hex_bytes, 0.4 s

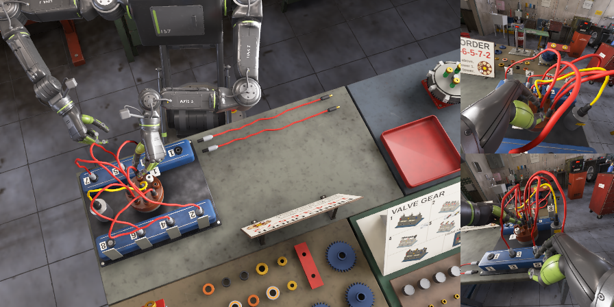R -405 1308 627, 71 70 2, 4 -1 -100, 12, tips 15 27 125, 15 66 125, 6 43 74, -10 40 66, -21 39 59. L -283 1283 496, -53 72 -44, -65 -2 76, 3, tips 16 -34 125, 16 -58 126, 7 -45 63, -10 -43 56, -22 -42 50. Base. Camera 1458, 0 92 40, 100 0 0

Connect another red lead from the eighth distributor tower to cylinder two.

800800800800800800DED8008008008008008008008008008008008008008008007E6801807800800800FFF7F47FE7F8800800800800800800800800800800800800800800800
